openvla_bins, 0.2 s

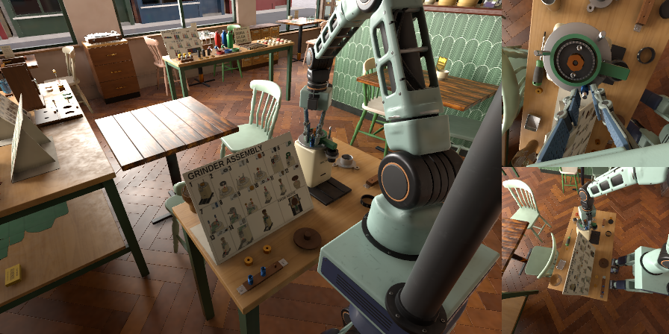R 224 -107 1025, 4 82 57, 91 20 -36, 23. Base. Camera 734, -3 -82 -57

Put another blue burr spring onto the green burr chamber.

126 116 118 128 128 128 69 128 128 128
